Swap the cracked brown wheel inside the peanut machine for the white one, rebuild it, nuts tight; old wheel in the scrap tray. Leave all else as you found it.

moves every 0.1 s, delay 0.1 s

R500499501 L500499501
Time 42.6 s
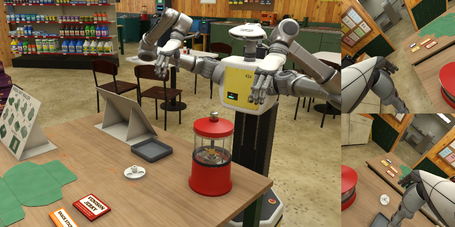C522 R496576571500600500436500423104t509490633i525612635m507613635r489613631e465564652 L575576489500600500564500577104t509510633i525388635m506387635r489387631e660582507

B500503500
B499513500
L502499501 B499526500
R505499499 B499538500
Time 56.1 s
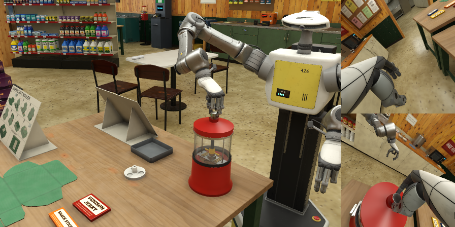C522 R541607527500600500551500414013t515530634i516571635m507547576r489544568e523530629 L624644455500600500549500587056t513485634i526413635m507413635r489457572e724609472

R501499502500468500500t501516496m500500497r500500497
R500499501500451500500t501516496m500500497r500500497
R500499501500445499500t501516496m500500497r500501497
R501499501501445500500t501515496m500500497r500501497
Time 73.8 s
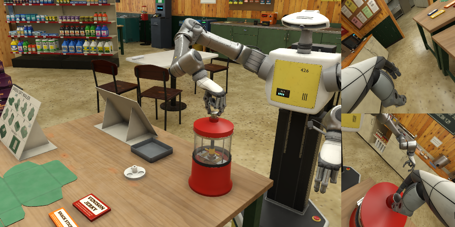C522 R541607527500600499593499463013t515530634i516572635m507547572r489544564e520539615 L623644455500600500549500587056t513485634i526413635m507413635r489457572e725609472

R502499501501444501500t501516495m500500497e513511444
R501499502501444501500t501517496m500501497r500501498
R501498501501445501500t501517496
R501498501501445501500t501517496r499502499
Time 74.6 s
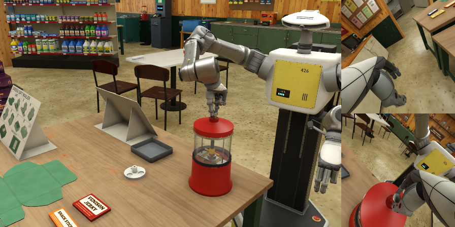C522 R541607527501600499537500593014t515529634i517571635m507548568r488547560e534538584 L624644455500600500549500587056t513485634i526413635m507413635r489457572e725609472

R501498502501445502500t500517495e525471489
R501498502501444502500t500517496
R501498502500444501500t500517495
R500498502500444501500t500517496e504480513
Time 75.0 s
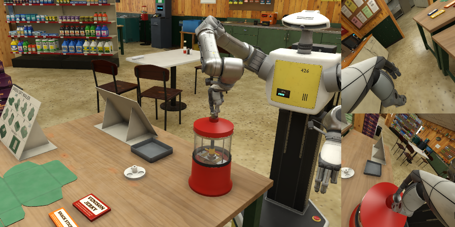C522 R541607527500600500461500592014t515530634i517571635m507548568r488547560e541528584 L624644455500600500549500587056t513485634i526413635m507413635r489457572e725609472

R500498502500445501500t500517495
R501498502500445501500t500517496
R501498502500444500500t500517495
R500498502499444500500t500517495
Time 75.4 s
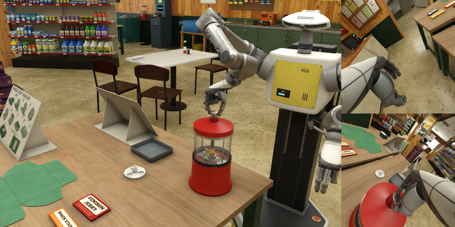C522 R541607527500600501412500547014t515530634i517571635m507548568r488547560e540523590 L624644455500600500549500587056t513485634i526413635m507413635r489457572e725609472

R500498502499444500500t500516495
R500498502499444500500t500516495
R500498502499444500500t500516495
R500498502499444500500t500516495
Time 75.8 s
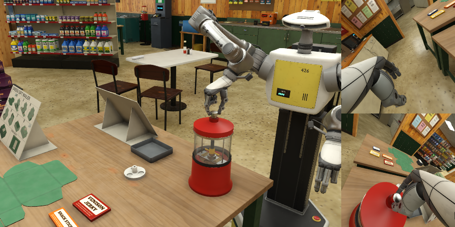C522 R541607527500600501408501461014t515530634i516572635m507548568r488547560e529523613 L624644455500600500549500587056t513485634i526413635m507413635r489457572e725609472

R501498502498445499500t500517496e479521550
R501498502498447499500t500516496
R501498502498455499500t500516496
R500498501498473499500t500516495
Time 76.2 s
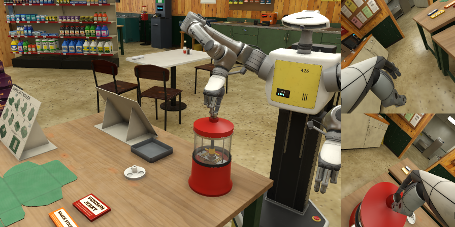C522 R541607527499600501460501408014t515531634i516572635m507548568r488547560e522532630 L624644455500600500549500587056t513485634i526413635m507413635r489457572e725609472

Rt500516495i503483495
Rt500516495
Rt499516495
Rt500511497i501489497
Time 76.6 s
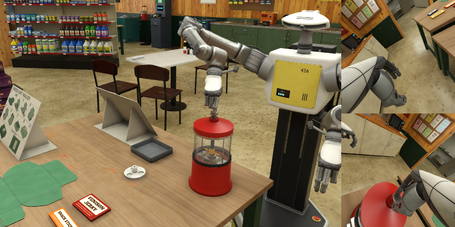C522 R541607527500600500474500403014t515530634i517572635m507548568r488547560e521534632 L624644455500600500549500587056t513485634i526413635m507413635r489457572e725609472

R501498501500502500500t500503500i500498500
R501499501500509500500t500499500i500501500
R501499501500527500500
R501499502500544500500i500501500e516475467
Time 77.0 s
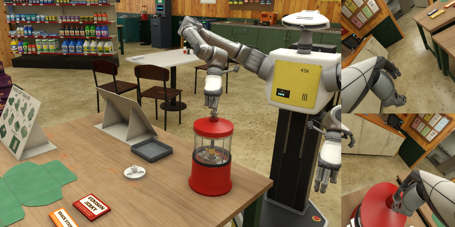C522 R541607527500600500465500406016t515529634i517573635m507548568r488547560e522531629 L624644455500600500549500587056t513485634i526413635m507413635r489457572e724609472

R501498500500552501500t500499500i500501500
R501498500500554501500t500497500i500503500
R500499500501556501500t500496500i500504500e525484443
R500500501501556501500t500496500i500502500m500499502r500499502
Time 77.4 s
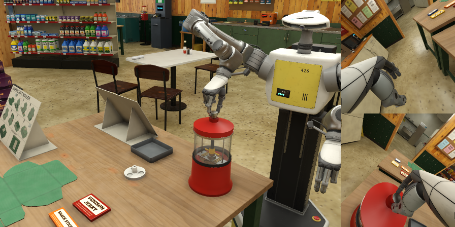C522 R541606527501600499412501453019t515527634i517576635m507548568r488547560e530523611 L624644455500600500549500587056t513485634i526413635m507413635r489457572e724609472

R501499501501555502500m500499506r500498505
R501499502501555501500m500498508r500499506
R501499502501555501500t500499500i499500500m500499508r501499506e518508456
R500500502501556500500i499501500m500500506r501499505
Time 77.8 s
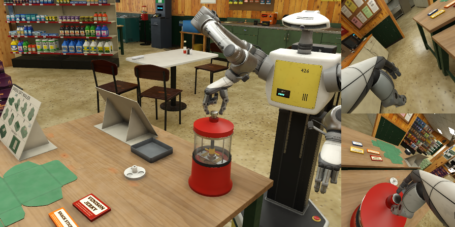C522 R541606527500600499404501529022t514524634i517577635m507547575r489545565e538523593 L624644455500600500549500587056t513485634i526413635m507413635r489457572e724609472

R500500502501555500500m500501504r500498504
R500500502501555500500r500499503
R500501502501555500500e501521479
R500500502500555499500
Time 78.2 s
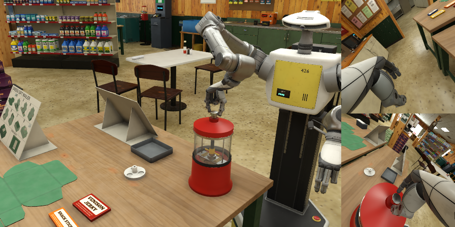C522 R541606527499600500453500588023t514523634i516578635m507547579r489543571e540530583 L624644455500600500549500587056t513485634i526413635m507413635r489457572e724609472

R500500502500555499500
R500500503500555499500
R500500502500555500500e486517506
R500500502500555499500
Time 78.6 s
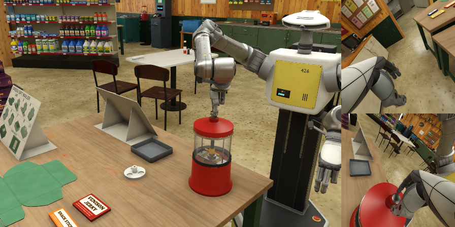C522 R541606527499600500528500596023t514523634i516578635m507547580r489544571e535537583 L624644455500600500549500587056t513485634i526413635m507413635r489457572e725609472

R500500502499555499500
R500500502499555499500e480505530
R500499502499556499500
R500499502499555499500
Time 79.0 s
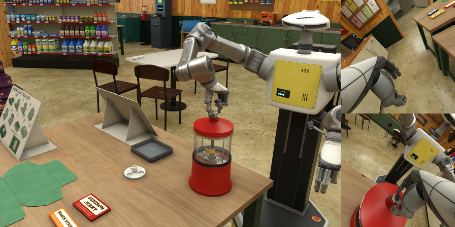C522 R541606527499600501588500548023t514523634i516578635m507547580r489544571e528538595 L624644455500600500549500587056t513485634i526413635m507413635r489457572e725609472

R500499502498555499500e485493546
R501499502498555499500
R501498502498556499500
R500499501498556499500
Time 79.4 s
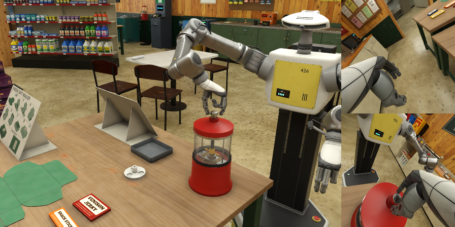C522 R541607527499600501598501483023t514523634i516578635m507547580r489544571e524535610 L624644455500600500549500587056t513485634i526413635m507413635r489457572e725609472

R500498501498555500500e498490543
R500498501498550500500e500491534
R501498501498531500500
R501498501498512499500
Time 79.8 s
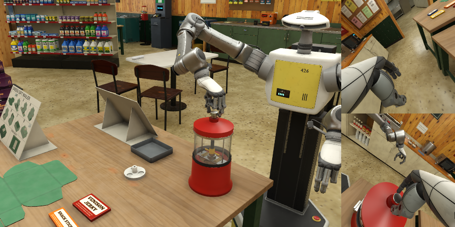C522 R541606528500600501554501416023t514523634i516578635m507547580r489544571e524528629 L624644455500600500549500587056t513485634i526413635m507413635r489457572e725609472

R501499500
hold
hold
hold
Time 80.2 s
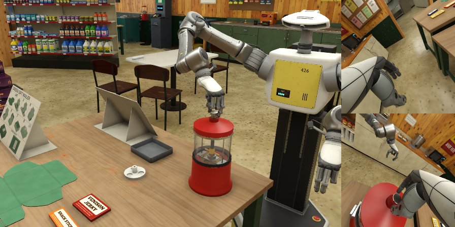C522 R541606527501600500550499414023t514523634i516578635m507547580r489544571e524529629 L624644455500600500549500587056t513485634i526413635m507413635r489457572e724609472

Rt501503500i500496500
Rt501504500i500495500
Rt501504500i500495500
Rt501504500i500495500
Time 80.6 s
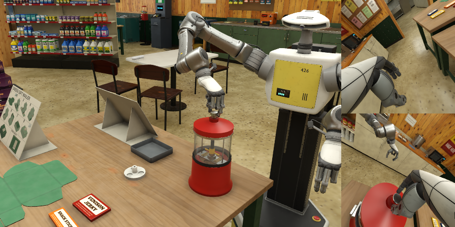C522 R541606527501600500550499414020t514526634i516576636m507547580r489544571e524529629 L624644455500600500549500587056t513485634i526413635m507413635r489457572e725609472

Ri500495500
Rt500500501
Rt500505499i501493498
Rt501512497i502488496m500500497r500500497
Rt501517495i502483495
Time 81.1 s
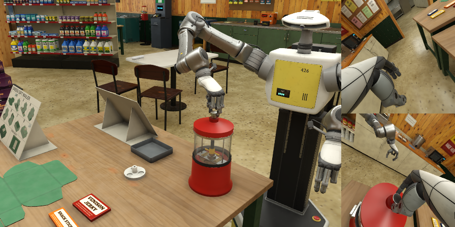C522 R541606527501600500550499414016t515528634i516572636m507547580r489544571e524529629 L624644455500600500549500587056t513485634i526413635m507413635r489457572e725609472

Rt501516495i502484495m500500496r500500497
R501499502500487501500t501516495i502483495m500500497r500500497
R501499502500465501500t501516496m500500497r500500497
R501499501501450501500t501516496m500500497r500500497
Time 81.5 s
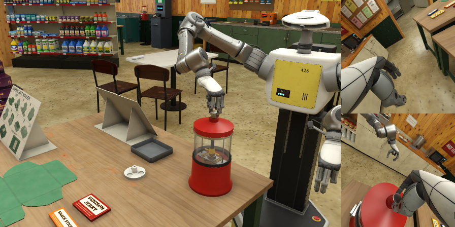C522 R541606527500600500561500421013t515530634i516571635m507547575r489544567e522532627 L624644455500600500549500587056t513485634i526413635m507413635r489457572e725609472

R500499501501445500500t501516496m500500497r500501497
R501499501500445500500t501516496m500500497r500501497
R501499502500445500500t501516496m500500497r500501497e508514446
R501499501501445500500t501516496m500500497
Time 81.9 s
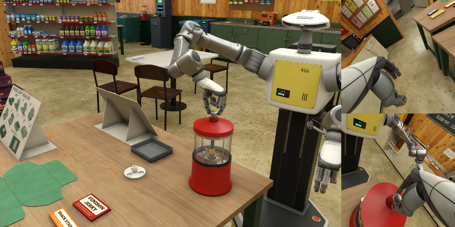C522 R541606527500600498599500486014t515530634i516571635m507547571r489545563e521540609 L624644455500600500549500587056t513485634i526413635m507413635r489457572e725609472

R501499501502445501500t501516495m500501497r500501498
R501499501501445501500t501516495
R501499501501445502500t501517495r500502499
R501499502501444502500t501517495e523496462
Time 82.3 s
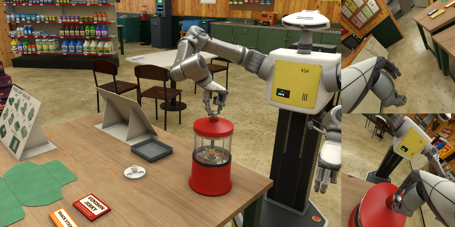C522 R541606528502600498580500560014t515529634i516570635m507548568r489546560e528543591 L624644455500600500549500587056t513485634i526413635m507413635r489457572e725609472

R501499501501444502500t501517495e526486468
R501498501501445502500t501516496e526479476
R501498501501445502500t501517496e527472483
R501499502500444502500t501517496e524471491
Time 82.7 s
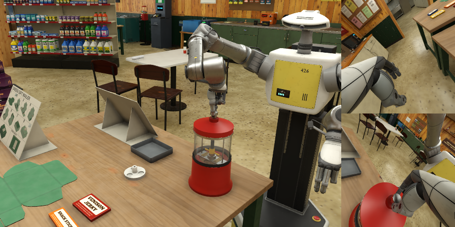C522 R541606527501600499515500599014t515529634i516570635m507548568r489547560e537535582 L624644455500600500549500587056t513485634i526413635m507413635r489457572e725609472

R501498502500444501500t501517495
R501498502500445501500t501517495
R501498502500445501500t501517495e503481513
R501498502500444501500t501517495
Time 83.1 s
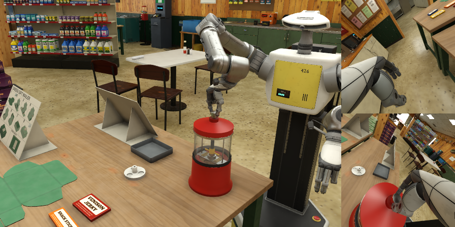C522 R541606527501600500441500580014t515529634i516570635m507548568r489547560e541525586 L624644455500600500549500587056t513485634i526413635m507413635r489457572e725609472

R501498502499444501500t501517496
R501498502499445500500t501517496
R501498502499445500500t500516495
R501498502499445500500t500516495
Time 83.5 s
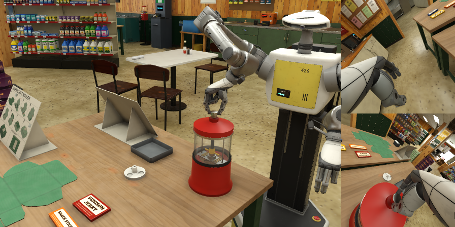C522 R541606527501600501403500524014t515530634i516571635m507548568r489547560e538521595 L624644455500600500549500587056t513485634i526413635m507413635r489457572e725609472

R501499502499444500500t500516495
R501499503499444500500t500516496
R501499503499444499500t500516496
R501499503499445499500t500516496e478522550
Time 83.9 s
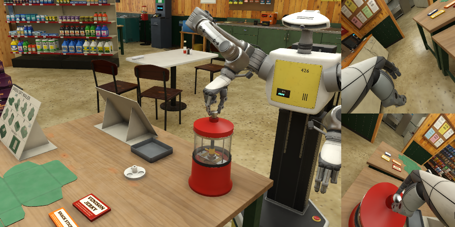C522 R541606527499600502420500440014t515530634i516571635m507548568r489547560e527526619 L624644455500600500549500587056t513485634i526413635m507413635r489457572e725609472

R501499503499446498500t500516496
R500499502498458499500t500515496
R500499502498478499500t499514496
Rt500515496
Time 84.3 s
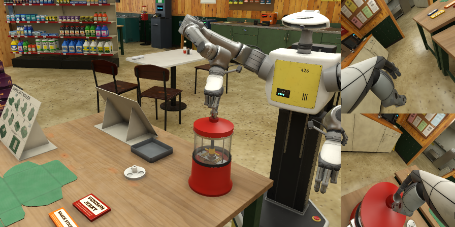C522 R541606527499600501473501404014t515530634i516571635m507548568r489547560e521534631 L624644455500600500549500587056t513485634i526413635m507413635r489457572e725609472

Rt499515496
Rt499515496
R500499502499501499500t500508498i502491498
R500499502499503499500t500499500i500499500
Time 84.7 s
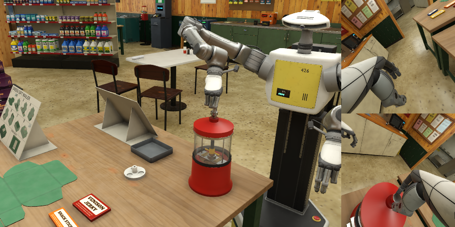C522 R541606527499600501475500403014t515530634i516572635m507548568r489547560e521534632 L624644455500600500549500587056t513485634i526413635m507413635r489457572e725609472

R500499502500515500500i500501500
R501499501500533500500t500499500e513479476
R501499501500547500500t500499500i500500499
R501498500500553501500t500499500
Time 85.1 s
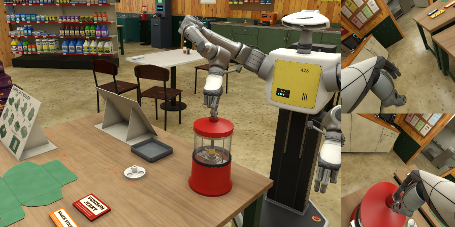C522 R541606528501600500447501416016t515529634i516574636m507548568r489547560e525528625 L623644455500600500549500587056t513485634i526413635m507413635r489457572e724609472

R501498500500555501500t499495500i500504500m500500501e523479446
R501499500500556501500i500505500m500499506r500498505
R500499501501556501500
R500499501501555501500i500501500m500500506r500499506e523499448
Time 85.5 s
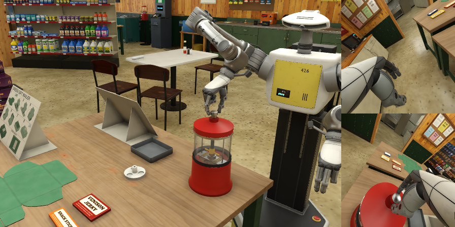C522 R541606527501600499405501468021t514525634i516577635m507548570r489546561e531522610 L624644455500600500549500587056t513485634i526413635m507413635r489457572e724609472

R501499501501555501500m499500506r500499506
R501500501501555501500m499500506r500499505
R500500502501555501500m500500502r500498504
R500500502501556500500m500500502r500499502e508518469
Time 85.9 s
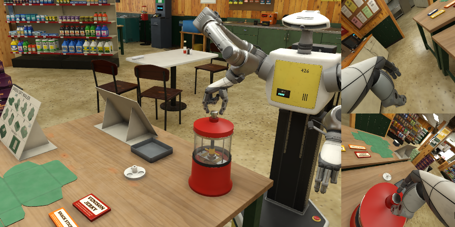C522 R541606527500600500414501552023t514524634i516579635m506547579r489544570e539525589 L624644455500600500549500587056t513485634i526413635m507413635r489457572e724609472

R500500502500556500500
R500500502500555500500
R500500502500555500500m500500501
R500500502500555500500e491521494
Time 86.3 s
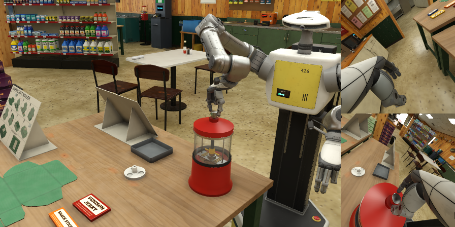C522 R541606528500600500476500597023t514524634i516579635m507547580r489543571e539532582 L624644455500600500549500587056t513485634i526413635m507413635r489457572e725609472

R500501502500555499500
R500500502499555499500
R500500502499555500500e483511517
R499500502499556500500
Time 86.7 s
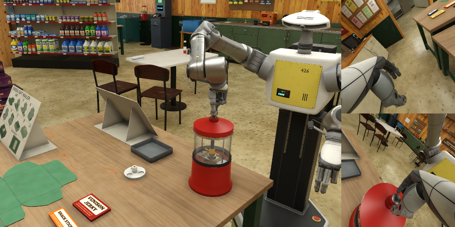C522 R541606528500600500551500586023t514524634i516579635m507547580r489543571e533538586 L624644455500600500549500587056t513485634i526413635m507413635r489457572e725609472

R500499502499556499500
R500499502499555499500
R500499501499556499500e484495542
R500499501498556499500
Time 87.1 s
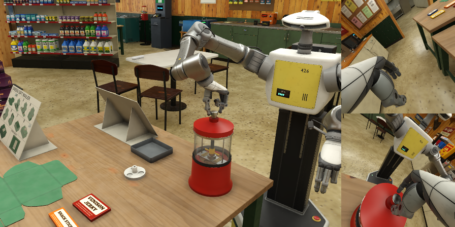C522 R541606528499600501597501526023t514524634i516579635m507547580r489543571e526537602 L624644455500600500549500587056t513485634i526413635m507413635r489457572e725609472

R500499501498556499500
R500499502498556499500
R500499501498555500500
R500498501498556500500e500488541
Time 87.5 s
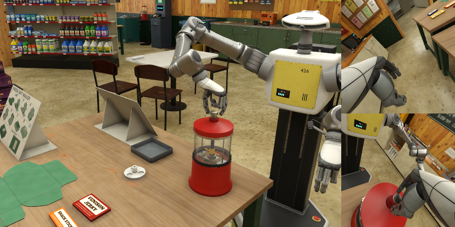C522 R541606528499600501586501450023t514524634i516579635m507547580r489543571e523531621 L624644455500600500549500587056t513485634i526413635m507413635r489457572e725609472

R501497501498546500500e501491530
R501497501498525499500
hold
R501500500499501500500
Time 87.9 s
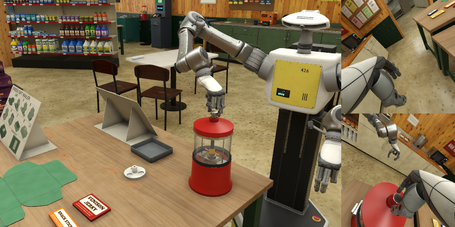C522 R541606528500600501551500414023t514524634i516579635m507547580r489543571e524528629 L624644455500600500549500587056t513485634i526413635m507413635r489457572e725609472

hold
hold
Rt500502500i500498500
R500499501t501504500i500496500
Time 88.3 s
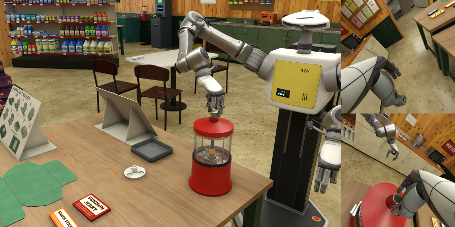C522 R541606527500600500550500414023t514524634i516579635m507547580r489543571e524528630 L624644455500600500549500587056t513485634i526413635m507413635r489457572e724609472

Ri500496500
Rt501504500i500496500
Ri500496500
Rt501503500i500496500
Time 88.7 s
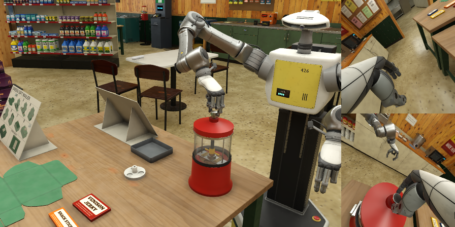C522 R541606527500600500550500414016t515528634i516574635m507547580r489543571e524528629 L624644455500600500549500587056t513485634i526413635m507413635r489457572e725609472

Rt500499500i500498500
Rt500505499i500494499m500500499r500500499
Rt501511497i502488497m500500497r500500497
Rt501516496i502484495m500500496
R501499501500490500500t501515496r500500497
R501499502500470500500t501516496i502484495m500500497r500500497
R500500501500453500500t501516496m500500497r500500497
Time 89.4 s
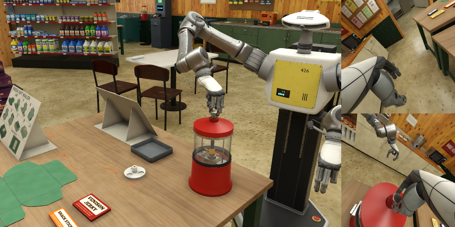C522 R541606527500600500559500419013t515530634i516572635m507547576r489543568e522532627 L624644455500600500549500587056t513485634i526413635m507413635r489457572e725609472

R500500501500446500500t501516496m500500497r500500497
R501499501501445500500t501516496m500500497r500501497e502518449
R501500501501444500500t501515496m500500497r500501497
R501500501501444500500t501515496m500500497r500501497
